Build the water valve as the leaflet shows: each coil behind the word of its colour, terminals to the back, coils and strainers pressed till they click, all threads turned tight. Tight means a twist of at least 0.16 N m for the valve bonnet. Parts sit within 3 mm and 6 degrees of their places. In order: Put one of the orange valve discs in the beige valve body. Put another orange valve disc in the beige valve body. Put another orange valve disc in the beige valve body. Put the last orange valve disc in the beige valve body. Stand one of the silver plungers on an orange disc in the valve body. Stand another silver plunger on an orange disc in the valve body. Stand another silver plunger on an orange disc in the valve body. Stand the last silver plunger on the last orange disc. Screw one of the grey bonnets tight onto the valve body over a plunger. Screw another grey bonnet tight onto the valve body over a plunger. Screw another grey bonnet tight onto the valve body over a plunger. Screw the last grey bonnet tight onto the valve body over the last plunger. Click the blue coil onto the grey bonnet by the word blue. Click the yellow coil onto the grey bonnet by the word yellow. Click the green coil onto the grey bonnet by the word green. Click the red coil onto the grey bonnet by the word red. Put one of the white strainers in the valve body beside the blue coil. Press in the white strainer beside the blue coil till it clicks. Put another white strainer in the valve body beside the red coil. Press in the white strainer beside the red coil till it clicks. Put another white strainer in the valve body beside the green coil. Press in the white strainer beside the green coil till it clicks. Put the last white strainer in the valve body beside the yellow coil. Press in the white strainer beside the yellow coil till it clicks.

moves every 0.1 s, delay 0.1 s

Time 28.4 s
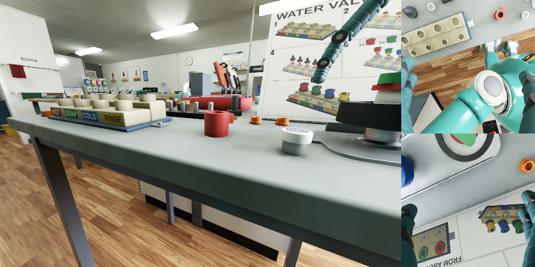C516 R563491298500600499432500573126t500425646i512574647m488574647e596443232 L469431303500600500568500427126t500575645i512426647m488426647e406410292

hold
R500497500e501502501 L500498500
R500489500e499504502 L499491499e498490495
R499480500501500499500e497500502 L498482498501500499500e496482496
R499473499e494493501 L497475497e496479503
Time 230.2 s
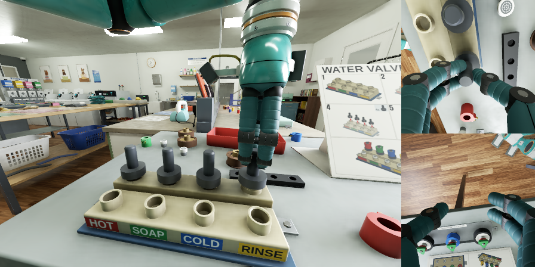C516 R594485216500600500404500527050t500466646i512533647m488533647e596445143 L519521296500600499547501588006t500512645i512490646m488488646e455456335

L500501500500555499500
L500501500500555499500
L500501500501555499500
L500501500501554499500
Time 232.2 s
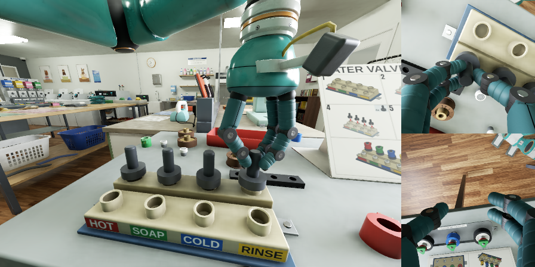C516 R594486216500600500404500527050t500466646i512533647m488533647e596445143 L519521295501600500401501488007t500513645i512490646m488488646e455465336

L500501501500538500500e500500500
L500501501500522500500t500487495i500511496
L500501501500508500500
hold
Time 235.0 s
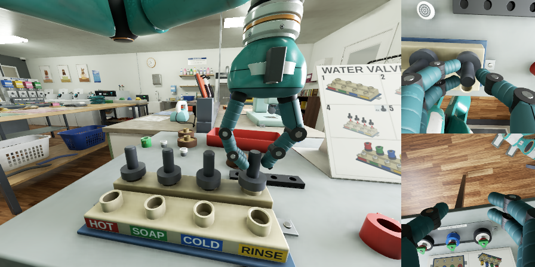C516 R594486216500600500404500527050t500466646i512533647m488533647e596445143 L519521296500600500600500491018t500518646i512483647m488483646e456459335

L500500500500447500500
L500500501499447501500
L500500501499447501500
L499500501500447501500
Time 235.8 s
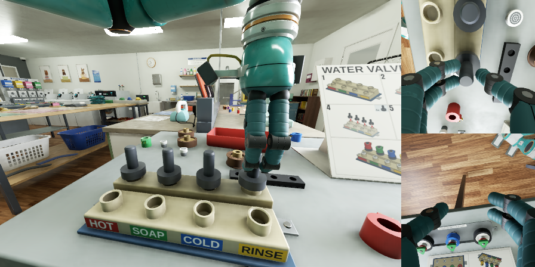C516 R594486216500600500404500527050t500466646i512533647m488533647e596445143 L519521296500600500507500600018t500518646i512483647m488483646e455455335

L499500500500448500500t500495500m500504500
L500500499500458500500t500495500i500505500m500504500e500494499
L500500499499470500500t500499500i500500499m500505500
L500500500500483501500t500500499i500499500
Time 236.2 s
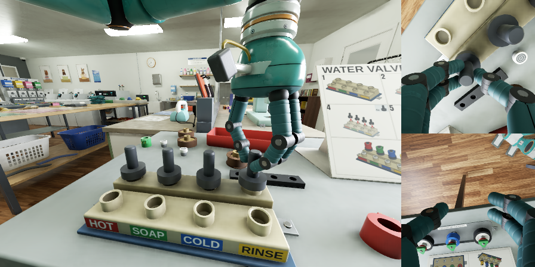C516 R594485216500600500404500527050t500466646i512533647m488533647e596445143 L519521296500600500442500582010t500514646i512488647m488487647e455454335

Lt500495498i500502499m500502499
Lt500490496i500507498m500505497
L500500500t500487495i500509497m500506497
L500500500500503499500
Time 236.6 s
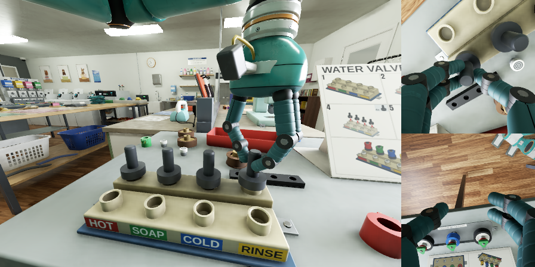C516 R594485216500600500404500527050t500466646i512533647m488533647e596445143 L519521296500600500435499576008t500513646i512488646m488488646e455453334

L500500500500516499500t500489496m500506498
L501499500500530500500
L501500500500543500500
L501500500500551499500
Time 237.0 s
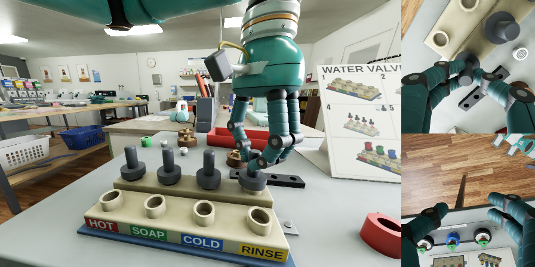C516 R594485216500600500404500527050t500466646i512533647m488533647e596445143 L519521296500600500461500592007t500513646i512488646m488488646e455454335

L501500499500554499500e500502500
L500500499501554500500
L500500499501555500500
L500500499500555500500t500488495i500509497m500508497
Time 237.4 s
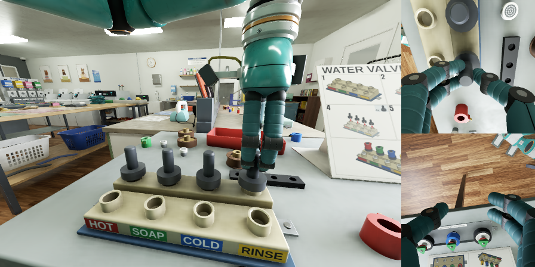C516 R594486216500600500404500527050t500466646i512533647m488533647e596445143 L519522296500600500540500592007t500513646i512488646m488488646e455456335

L500500499500554499500t500487494i500510496m500509496
L499500499500554499500t500485493i500511496m500510496e500502501
L499500499500555500500t500487495i500509497m500508497
L499500499501555500500t500486494i500509497m500509497
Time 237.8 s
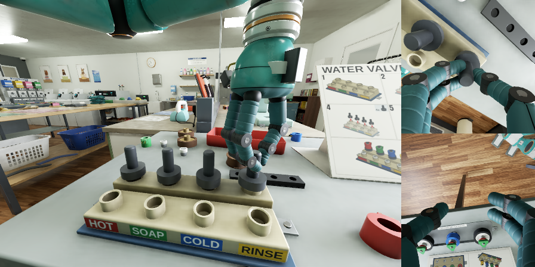C516 R594486216500600500404500527050t500466646i512533647m488533647e596445143 L520522296500600500590500543007t500513646i512489646m488489646e456458335

L499500500501555499500t500485493i500510496m500509496
L498500500500555499500
L498500500500555500500e499501500
L499500501501555500500
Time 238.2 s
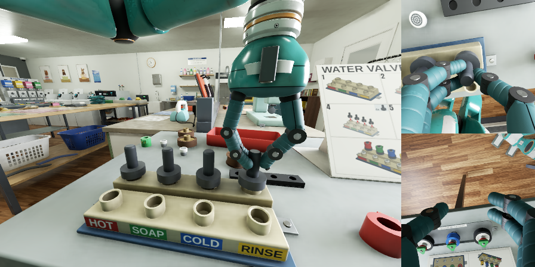C516 R594485216500600500404500527050t500466646i512533647m488533647e596445143 L520521295500600500589500454007t500513646i512489646m488489646e456460336

L499500501501554499500
L498500501500554499500
L498500501500554500500
L499500502501555500500e499501500
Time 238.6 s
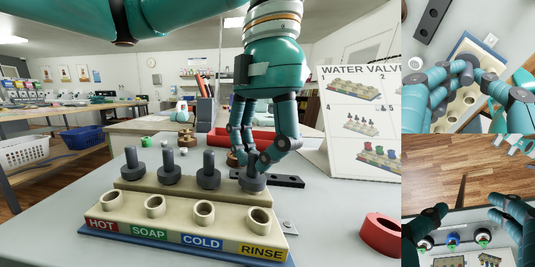C516 R594486216500600500404500527050t500466646i512533647m488533647e596445143 L519522295500600500528500404007t500513646i512489646m488489646e456461336

L499500502501555499500
L499500502500554499500
L499500502500555500500
L500500502501554500500
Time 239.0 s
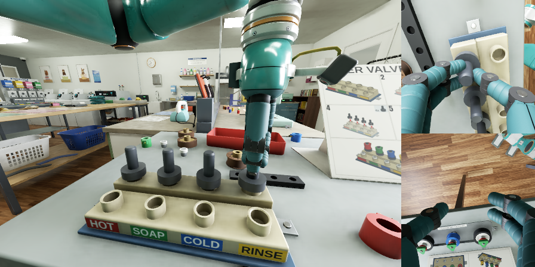C516 R594486216500600500404500527050t500466646i512533647m488533647e596445143 L519522295500600500458500409006t500513646i512489646m488489646e456463336

L500500502501555499500e499501501
L500500502500555499500
L500500502500554499500
L501500502500553499500
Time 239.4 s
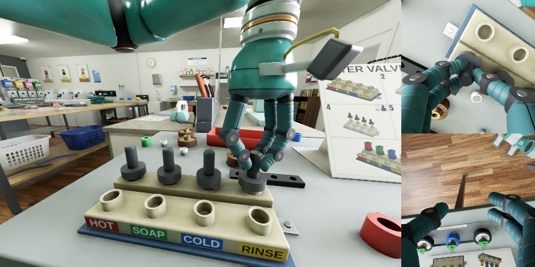C516 R594485216500600500404500527050t500466646i512533647m488533647e596445143 L519522295500600500402500479006t500513646i512489646m488489646e456464336

L501500501501548499500
L501500501501539500500e501499500
L501500501500522500500
Lt500490496i500507498m500506498
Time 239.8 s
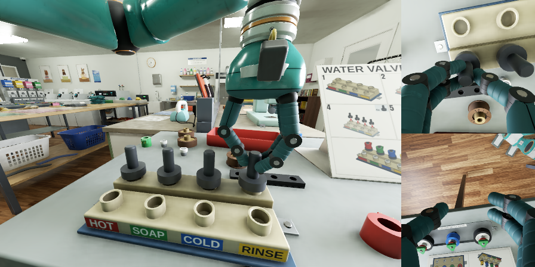C516 R594485216500600500404500527050t500466646i512533647m488533647e596445143 L519522296500600500407500538006t500513646i512489646m488489646e456465336

Lt500488495i500508497
Lt500487494i500509496m500508497
Lt500489495i500508497m500507497
Lt500496499i500503499m500502499
Lt500501500i500499500m500499500
Lt500502500i500498500m500498500
Lt500503500i500497500m500497500
L500500500t500504500i500496500m500496500
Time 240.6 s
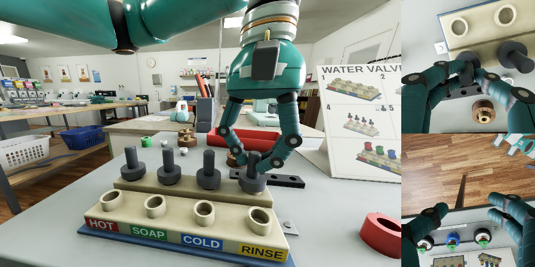C516 R594485216500600500404500527050t500466646i512533647m488533647e596445143 L519522296500600500410500544011t500515646i512487647m488487646e455465336

Li500496500
Lm500498500
Lt500501499
Lm500499500
L500500500500499500500
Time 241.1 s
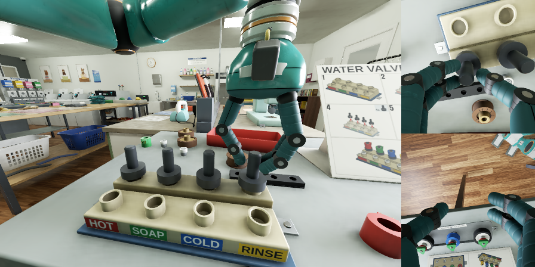C516 R594485216500600500404500527050t500466646i512533647m488533647e596445143 L519522296500600500410500543018t500519646i512483647m488484646e455465336

L500500500500493500500
L500500500500484500500
L500500500500470500500
L500500499500457501500
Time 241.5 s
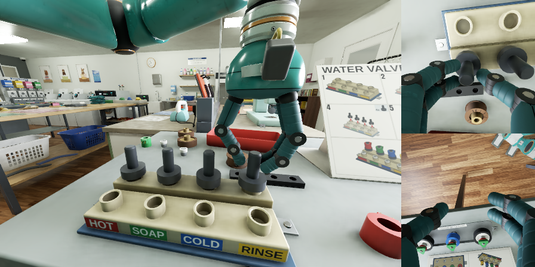C516 R594485216500600500404500527050t500466646i512533647m488533647e596445143 L519522296500600500404500527019t500519645i512483647m488483646e455465336

L500500499500451501500
L500500500500448501500e500495499
L500500500500447500500
L500500499500447500500
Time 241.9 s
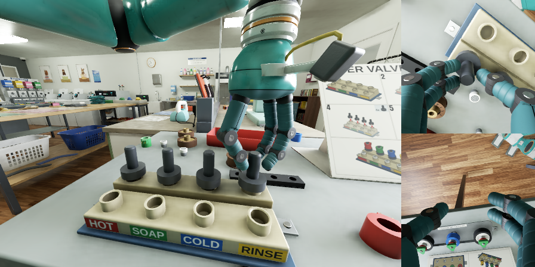C516 R594486216500600500404500527050t500466646i512533647m488533647e596445143 L519522296500600500411500455019t500519645i512483647m488483646e456464336

L500501499499447501500
L501500500499447500500e501495500
L501500500500447500500
L500500500500447501500
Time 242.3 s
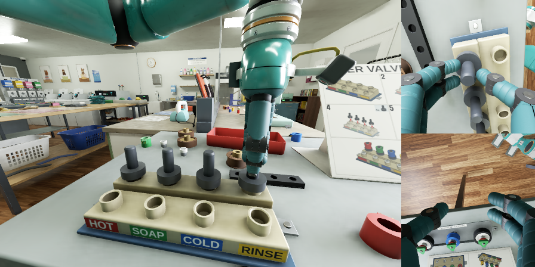C516 R594486216500600500404500527050t500466646i512533647m488533647e596444143 L519522295500600500470500405019t500519645i512483647m488483646e456462336

L501499500499447501500
L501500500499447500500
L500500500500447500500e500494499
L500500500500447501500
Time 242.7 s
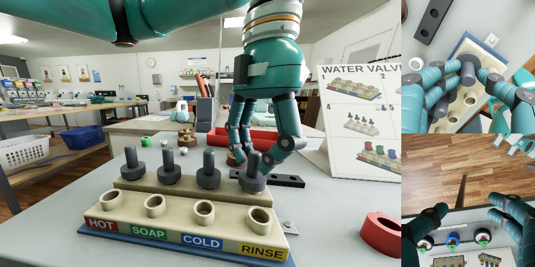C516 R594485216500600500404500527050t500466646i512533647m488533647e596445143 L519522295500600500537500407019t500519645i512483647m488483646e456462336

L500499500500447501500
L500500501500446501500
L500500501500447500500
L501500501499447500500e499493498
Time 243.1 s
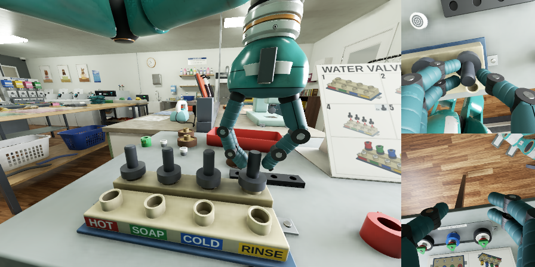C516 R594485216500600500404500527050t500466646i512533647m488533647e596445143 L519522296500600500596500471019t500519645i512483647m488483646e456460336

L500500500499447501500
L500500500500447501500
L500501500500447501500
L500500501500447500500
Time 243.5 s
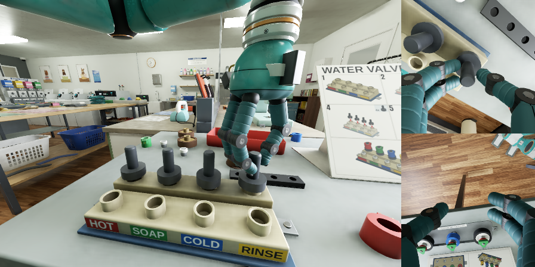C516 R594486216500600500404500527050t500466646i512533647m488533647e596445143 L519522296500600500588500548019t500519645i512483647m488483646e456458335

L499500501500447500500
L499500500499447501500
L500499500499447501500e500493499
L500500500500447501500t500496500i500504500m500503500
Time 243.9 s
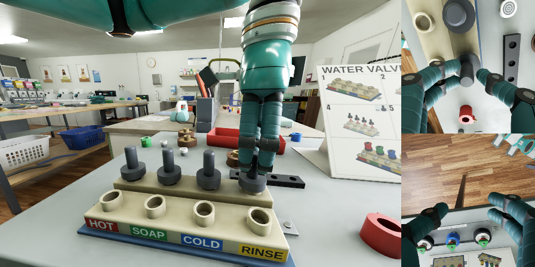C516 R594486216500600500404500527050t500466646i512533647m488533647e596445143 L519522296500600500536500593019t500519645i512483647m488483646e455457335

L499500500500447501500i500505500m500504500
L500500500500449500500t500496500i500505500m500504500
L500500500500458500500t500496500i500505500m500504500
L500500500499469500500t500496500i500501500m500504500
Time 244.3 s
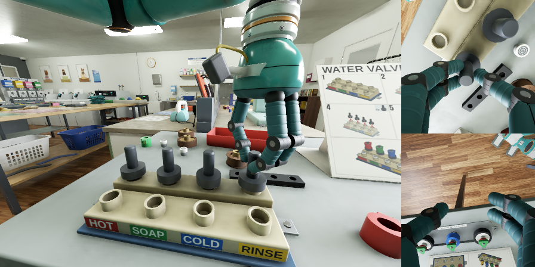C516 R594485216500600500404500527050t500466646i512533647m488533647e596445143 L519522296500600500453500588011t500515645i512487647m488486646e455455335

L500500500499484500500t500501500m500504500
L500500500500495500500t500497499i500503499m500502499
Lt500492496i500507497m500505497
Lt500489496i500508497m500506497
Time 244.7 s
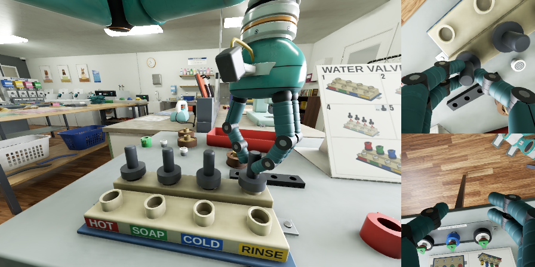C516 R594485216500600500404500527050t500466646i512533647m488533647e596445143 L519522296500600500435500576009t500515646i512488647m488488647e455454335

L500500500500502500500
L500500500500515500500m500506498
L501500500500530500500e501499499
L501500500500543500500
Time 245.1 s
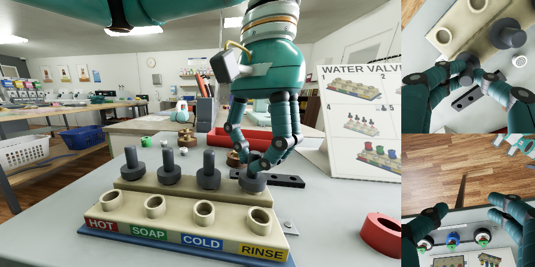C516 R594485216500600500404500527050t500466646i512533647m488533647e596445143 L519522296500600500448500585007t500513645i512489646m488488646e455455335

L501500500501551499500
L501500500500554499500
L501500500500555499500
L500500500500555499500e501502500
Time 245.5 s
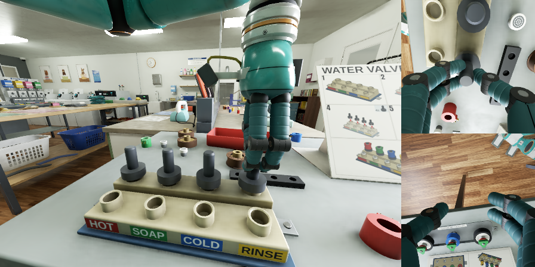C516 R594486216500600500404500527050t500466646i512533647m488533647e596445143 L519522296500600500520500598007t500513645i512489646m488488646e455456335

L500500499501555499500
L500500499501555499500
L500500499501555500500
L500500499500555500500t500490495i500508497m500507497
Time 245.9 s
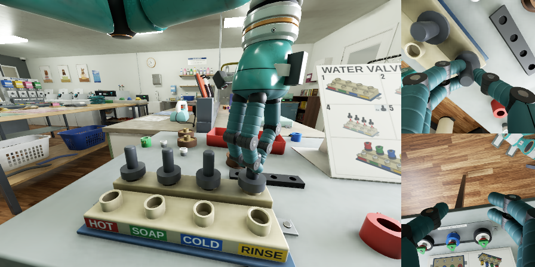C516 R594486216500600500404500527050t500466646i512533647m488533647e596445143 L519522296500600500585500552007t500513645i512489646m488488646e455458335

L499500500500554499500t500488495i500509497m500508497e500502500
L499500500500555499500t500490495i500508497m500507497
L499500500501554499500t500488495i500509497m500508497
L499500500501555499500t500487494i500509496m500509496
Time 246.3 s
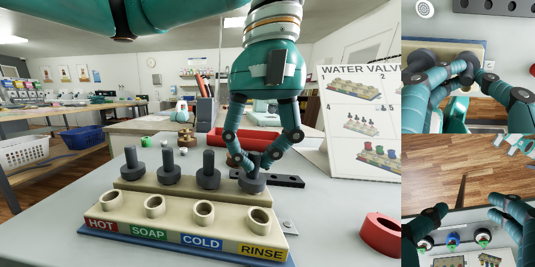C516 R594485216500600500404500527050t500466646i512533647m488533647e596445143 L519522295500600500596500473007t500514645i512490646m488489646e456459336

L499500500500554499500t500486494m500509497
L499500500500554500500e499501500
L499500500501555500500m500508497
L499500501501555499500
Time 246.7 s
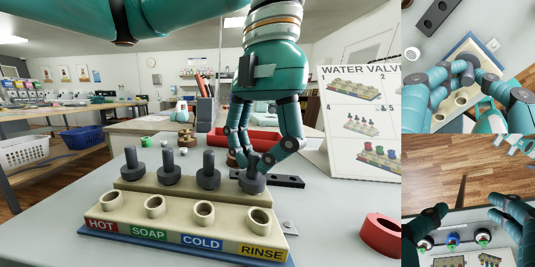C516 R594486216500600500404500527050t500466646i512533647m488533647e596445143 L519522295500600500547500412007t500514645i512490646m488489646e456461336

L499500501500555499500
L499500501500554499500
L499500501500555499500e499501501
L499500501501554499500
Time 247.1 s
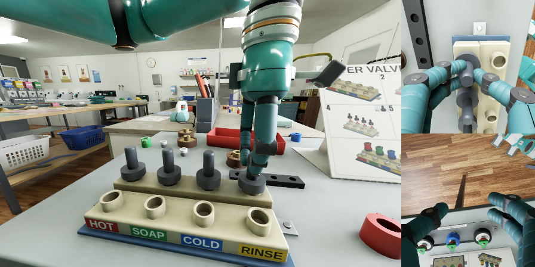C516 R594486216500600500404500527050t500466646i512533647m488533647e596445143 L519522295500600500468500405007t500514645i512490646m488489646e456463336

L499500502501555499500
L499500502501554500500
L500500502500555500500t500488494i500508497m500507497
L500500502500555499500t500487494i500509497m500508497e499501500
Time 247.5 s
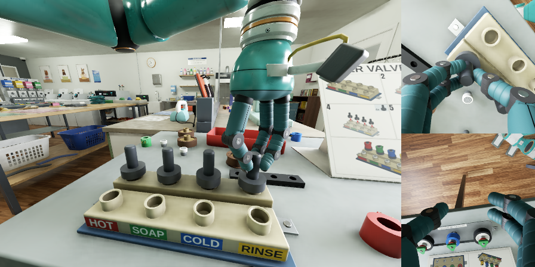C516 R594485216500600500404500527050t500466646i512533647m488533647e596445143 L519522295500600500409500459007t500513645i512489646m488489646e456464336

L500500502500553499500
L500500501501547499500i500510496
L501500501501538500500
L501500501500522500500t500491496i500507497m500505498
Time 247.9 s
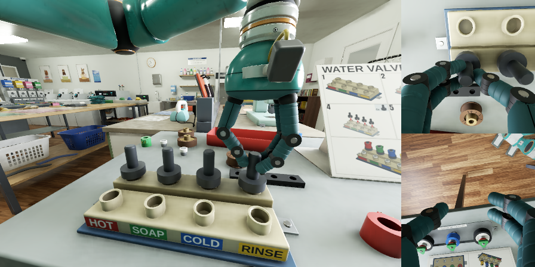C516 R594485216500600500404500527050t500466646i512533647m488533647e596445143 L519522296500600500403500525007t500513645i512489647m488489646e455465337

hold
Lt500490496i500508497m500506497
Lt500488495i500509497m500508497
Lt500490496i500507497m500506497
Lt500497499i500502499m500502499
Lt500501500i500499500m500499500
Lt500502500i500498500m500498500
Lt500503500i500497500m500496500
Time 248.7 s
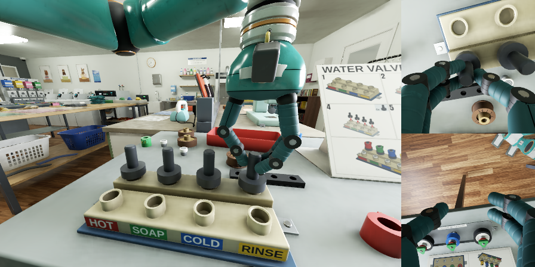C516 R594485216500600500404500527050t500466646i512533647m488533647e596445143 L519522296500600500410500543009t500514645i512488647m488488646e456466337

Lt500504500i500496500m500495500
Lt500512500i500485500m500487501
Lt500514500i500482500m500485501
Li500486500
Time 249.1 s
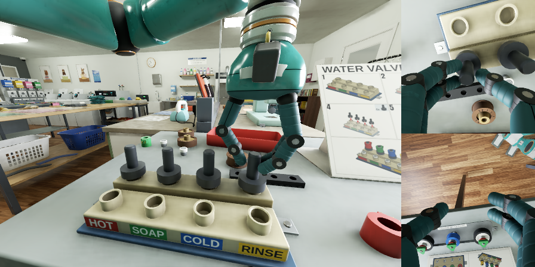C516 R594485216500600500404500527050t500466646i512533647m488533647e596445143 L519522296500600500410500543020t500520645i512482647m488482646e456466337

Lt500506500i500494500m500493500
hold
hold
L500500500500499500500
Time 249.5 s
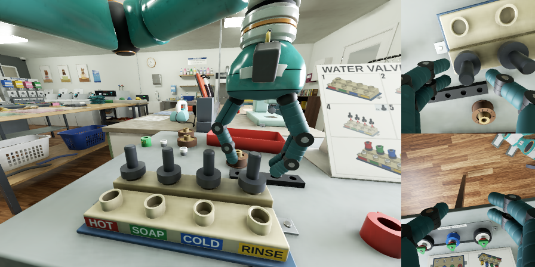C516 R594485216500600500404500527050t500466646i512533647m488533647e596445143 L519522296500600500410500543044t500531645i512470647m488470647e456466337

L500500500500493500500
L500500500500484500500
L500500499500470500500e500495499
L500500499500458501500
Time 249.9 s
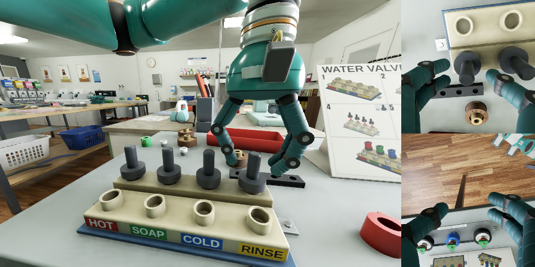C516 R594485216500600500404500527050t500466646i512533647m488533647e596445143 L519522296500600500404500526044t500531645i512470647m488470647e456466337

L500500500500451501500
L500500500499448501500
L501499500500447500500
L501500500500447500500e500495499
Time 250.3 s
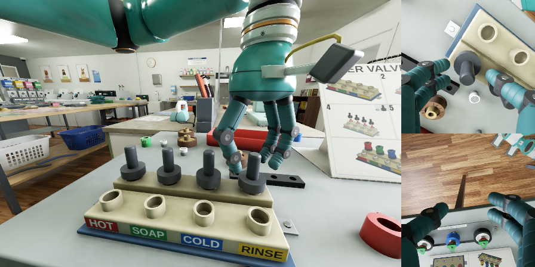C516 R594486216500600500404500527050t500466646i512533647m488533647e596445143 L519522296500600500411500455044t500531645i512470647m488470647e456464336

L500500499500447500500
L500500500499447501500
L500501500499447501500
L500500500500447501500
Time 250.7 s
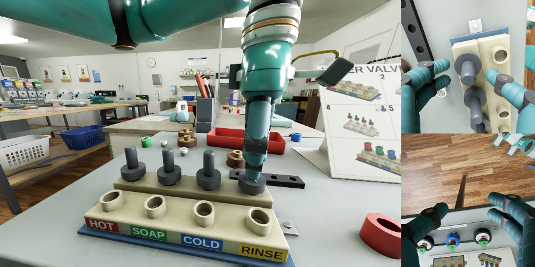C516 R594486216500600500404500527050t500466646i512533647m488533647e596445143 L519523296500600500470500405044t500531645i512470647m488470647e456463336

L500499500500447500500e500494499
L500500500500449500500
L500500500500458501500
L500502500500469501500
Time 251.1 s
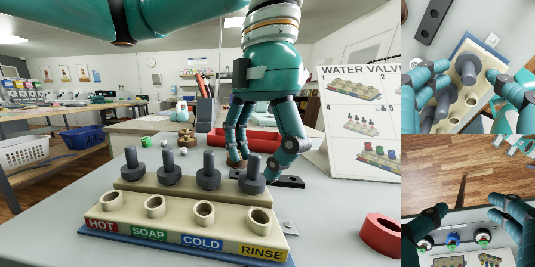C516 R594486216500600500404500527050t500466646i512533647m488533647e596445143 L519523296500600500543500410044t500531645i512470647m488470647e456462336

L500510500500483500500
L500518500t500499500i500501500m500501500
L500517500t500496499i500504499m500504499
L500512500t500499500i500501500m500501500
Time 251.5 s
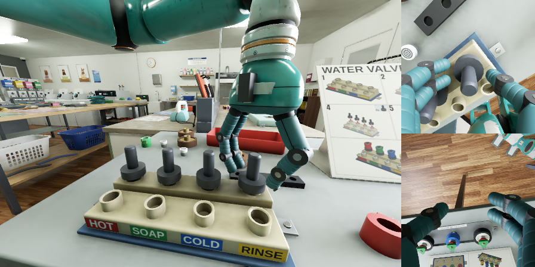C516 R594486216500600500404500527050t500466646i512533647m488533647e596445143 L519528296500600500562500421044t500531645i512470647m488470647e456464336

L500506500t500495499i500504499m500504499
Lt500500501i500500501m500499500
Li500499500
Li500504500m500504500
Lt500501500i500505500
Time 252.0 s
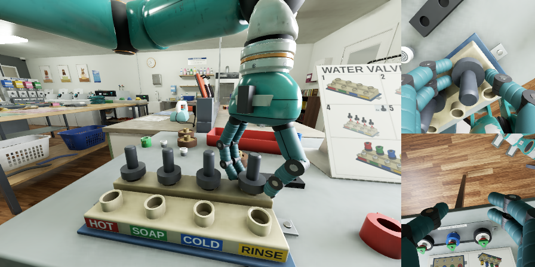C516 R594486216500600500404500527050t500466646i512533647m488533647e596445143 L519530295500600500562500421040t500529646i512472647m488472646e456465336

L500500500i500505500
Li500505500m500504500
Li500505500m500499501
Lt500494499i500503499m500502500
Lt500490498i500506498m500506499
Lt500490497i500507497m500506498
Lt500493498i500506498
Lt500492498i500507498m500506498
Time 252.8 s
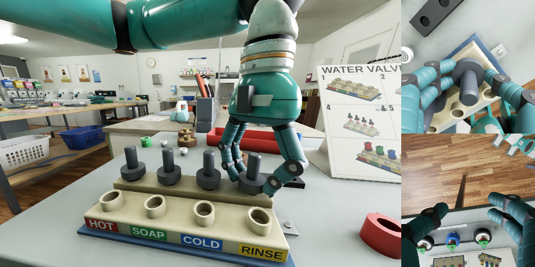C516 R594486216500600500404500527050t500466646i512533647m488533647e596445143 L519530295500600500561500421033t500527645i512477646m488477646e456465336

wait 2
L500500500500512500500
L500500500500525500500e500498500
L500500500500535500500
L500500500500540499500
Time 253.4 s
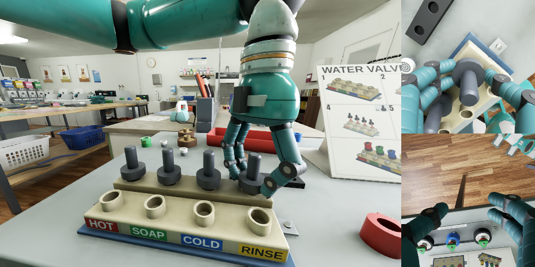C516 R594486216500600500404500527050t500466646i512533647m488533647e596445143 L519530295500600500540500408033t500527645i512477646m488477646e456465336

L500500500500544499500
L499500500500547499500
L499500500501548500500e500499500
L499500500501548500500
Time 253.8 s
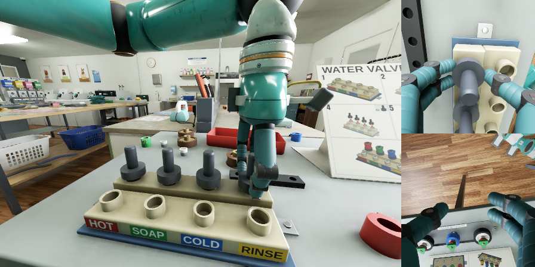C516 R594486216500600500404500527050t500466646i512533647m488533647e596445143 L519530295500600500474500403033t500527645i512477646m488477646e456466336

L499500500500545500500i500508498
L499500500500541500500t500490497i500509497m500507498
L499500500500535499500t500489497i500511497m500508498
L500500499500530499500t500488497i500512497
